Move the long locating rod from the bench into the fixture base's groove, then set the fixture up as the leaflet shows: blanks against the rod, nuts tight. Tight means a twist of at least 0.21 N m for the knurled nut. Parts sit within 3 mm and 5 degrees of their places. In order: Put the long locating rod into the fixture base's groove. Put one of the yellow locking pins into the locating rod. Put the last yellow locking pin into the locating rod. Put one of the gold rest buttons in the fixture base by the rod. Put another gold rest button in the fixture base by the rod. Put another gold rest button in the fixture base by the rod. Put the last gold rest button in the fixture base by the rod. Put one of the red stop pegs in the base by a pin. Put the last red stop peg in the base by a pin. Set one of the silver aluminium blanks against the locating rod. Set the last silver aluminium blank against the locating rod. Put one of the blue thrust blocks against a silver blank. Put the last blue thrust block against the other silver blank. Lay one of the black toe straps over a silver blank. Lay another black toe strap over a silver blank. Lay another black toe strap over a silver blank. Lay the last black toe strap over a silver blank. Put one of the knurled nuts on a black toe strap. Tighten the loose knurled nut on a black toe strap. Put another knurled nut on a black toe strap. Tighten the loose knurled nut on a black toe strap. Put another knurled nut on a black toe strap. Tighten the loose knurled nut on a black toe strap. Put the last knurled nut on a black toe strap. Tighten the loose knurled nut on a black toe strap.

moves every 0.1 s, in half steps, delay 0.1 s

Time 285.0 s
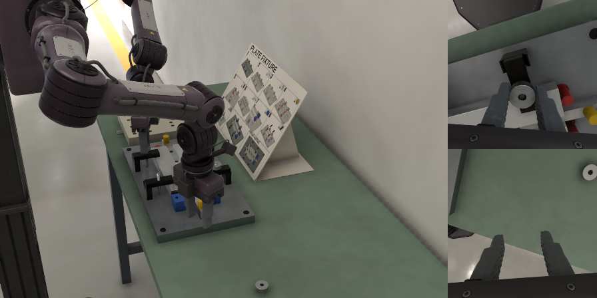C531 R482700512500600500571500429042e434599465 L439718621500600500504500600029e432620689

L496502502
hold
L496502502500508500500
L496502502500550500500e511484493
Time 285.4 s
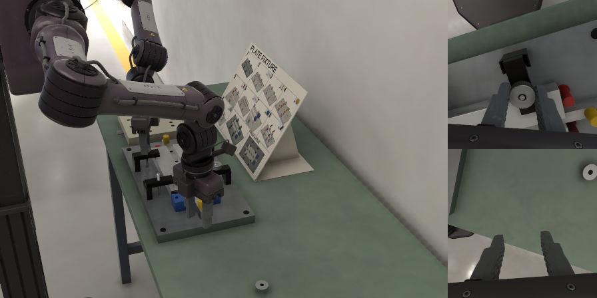C531 R482700512500600500571500429042e434599465 L439718621500600500506500600029e432620689

L496502502500594500500
R497498501 L496502502500614500500e519470484
L496502502502618501500
L496502502502618501500e522468478
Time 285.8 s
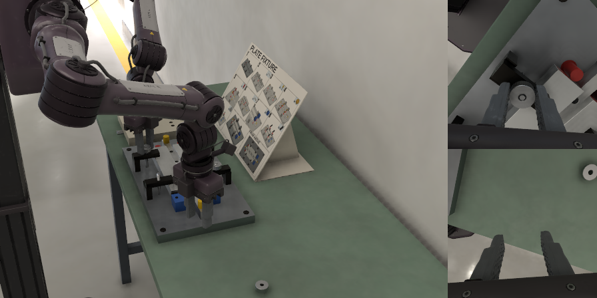C531 R482700512500600500571500429042e434599465 L439718621500600500575500566029e436614686

L496502502500618500500
L496502502500620500500e520464479
L496502502502620501500
L496502502502618501500
